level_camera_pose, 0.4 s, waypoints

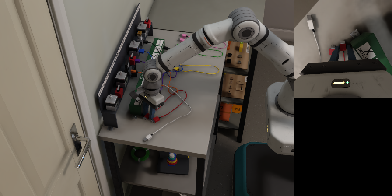R -68 1298 1110, -12 99 -12, -68 0 73, 25. Base. Camera 1314, -4 73 68, 100 6 0
R483824528488599488432500573025 B500500500

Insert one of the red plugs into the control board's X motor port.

R483824528488599488431500572000
